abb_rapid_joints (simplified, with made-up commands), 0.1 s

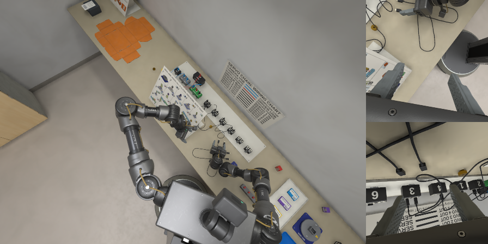R joints 48 10 -122 78 34 -70 -91, 534 -56 853, 82 0 -58, -1 100 0, 72. L joints 92 47 -106 122 -55 2 69, 431 192 1096, -3 -39 -92, -100 7 0, 73. Torso joints 928. Base. Camera 103 175 2284, 32 6 -94, 36 -93 6
T_ROB_R: MoveAbsJ [48.0,10.0,-122.2,78.0,34.2,-69.8,-90.6], v10, fine, tool0;
T_ROB_R: g_MoveTo 71.9;
T_ROB_L: MoveAbsJ [91.9,46.5,-105.7,121.8,-55.4,1.7,69.4], v10, fine, tool0;
T_ROB_L: g_MoveTo 72.5;
Set_torso [928.0];
Set_base [0.0,0.0,0.0];

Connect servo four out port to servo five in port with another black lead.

T_ROB_R: MoveAbsJ [46.3,9.4,-119.2,72.7,30.5,-65.0,-89.4], v300, fine, tool0;
T_ROB_R: g_MoveTo 35.3;
Set_base [0.2,0.0,0.0];
